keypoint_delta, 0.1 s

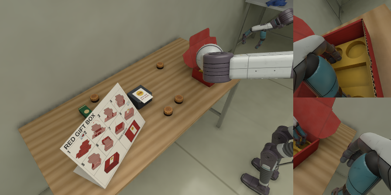R 727 744 1222, -18 98 -9, -77 -8 63, 70, tips 21 13 153, 30 103 155, 6 104 155. L 445 889 1099, 0 100 2, -48 2 -88, 101, tips 21 1 153, 29 -116 155, 6 -124 154. Base. Camera 1697, -3 72 69, 100 4 0

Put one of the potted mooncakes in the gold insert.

R500500500504501497497500503t500500500i500500500m500500500 L500499500498501496502501504t500503500i500496500m500499500 B500500500
